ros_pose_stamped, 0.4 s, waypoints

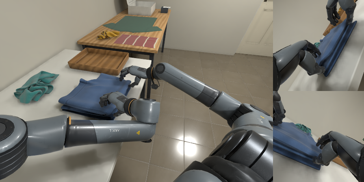R 621 -332 866, 45 38 -81, 69 43 58, 42, tips 17 18 123, 26 76 125, 6 76 125, -15 76 121. L 501 -181 863, 41 34 -84, -88 -8 -46, 46, tips 17 -14 123, 26 -76 125, 6 -76 125, -15 -76 121. Base. Head -35 42. Camera 119 -48 1318, 61 -42 -67, -57 -82 0
right_pose: {position: {x: 0.6210, y: -0.3316, z: 0.8658}, orientation: {x: 0.452, y: 0.837, z: 0.287, w: 0.114}}
right_gripper: {position: 0.0415}
right_thumb: {thumb_x: 0.0168, thumb_y: 0.0180, thumb_z: 0.1235}
right_index: {index_x: 0.0262, index_y: 0.0760, index_z: 0.1249}
right_middle: {middle_x: 0.0056, middle_y: 0.0760, middle_z: 0.1247}
right_ring: {ring_x: -0.0152, ring_y: 0.0762, ring_z: 0.1211}
left_pose: {position: {x: 0.5014, y: -0.1808, z: 0.8632}, orientation: {x: -0.734, y: 0.620, z: -0.050, w: 0.274}}
left_gripper: {position: 0.0456}
left_thumb: {thumb_x: 0.0171, thumb_y: -0.0143, thumb_z: 0.1234}
left_index: {index_x: 0.0262, index_y: -0.0763, index_z: 0.1249}
left_middle: {middle_x: 0.0056, middle_y: -0.0764, middle_z: 0.1245}
left_ring: {ring_x: -0.0152, ring_y: -0.0764, ring_z: 0.1213}
base: {forward: 0.0000, left: 0.0000, turn_left: 0.000}
head: {pan: -0.610, tilt: 0.735}

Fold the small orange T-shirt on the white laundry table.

right_pose: {position: {x: 0.6040, y: -0.3434, z: 0.8747}, orientation: {x: 0.452, y: 0.837, z: 0.285, w: 0.113}}
right_gripper: {position: 0.0503}
right_thumb: {thumb_x: 0.0168, thumb_y: 0.0135, thumb_z: 0.1235}
right_index: {index_x: 0.0270, index_y: 0.0804, index_z: 0.1248}
right_middle: {middle_x: 0.0056, middle_y: 0.0804, middle_z: 0.1247}
right_ring: {ring_x: -0.0160, ring_y: 0.0806, ring_z: 0.1211}
left_pose: {position: {x: 0.4817, y: -0.1877, z: 0.8725}, orientation: {x: -0.722, y: 0.645, z: -0.040, w: 0.247}}
left_gripper: {position: 0.0500}
left_thumb: {thumb_x: 0.0172, thumb_y: -0.0127, thumb_z: 0.1234}
left_index: {index_x: 0.0271, index_y: -0.0797, index_z: 0.1249}
left_middle: {middle_x: 0.0056, middle_y: -0.0798, middle_z: 0.1245}
left_ring: {ring_x: -0.0151, ring_y: -0.0803, ring_z: 0.1213}
head: {pan: -0.608, tilt: 0.735}
